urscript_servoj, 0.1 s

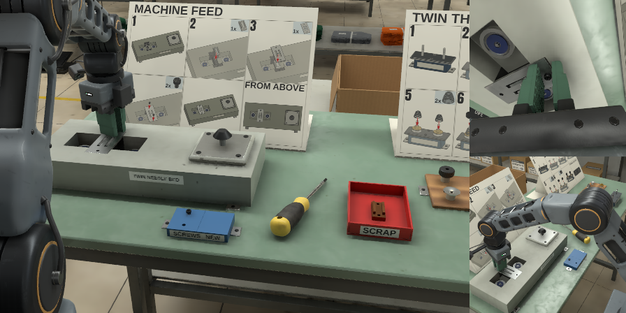R joints -8 34 83 0 63 -60, 576 71 74, 0 0 -100, 93 -37 0, 14. Torso joints 458. Base. Camera -324 -314 516, 87 13 -48, 15 -99 -1
servoj([-0.1365, 0.5924, 1.4486, -0.0009, 1.1004, -1.0517])
rq_move(217)
set_torso([0.458])
set_base([0.000, 0.000, 0.0000])

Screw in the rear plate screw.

servoj([-0.1368, 0.5917, 1.4497, -0.0011, 1.0994, -1.5921])
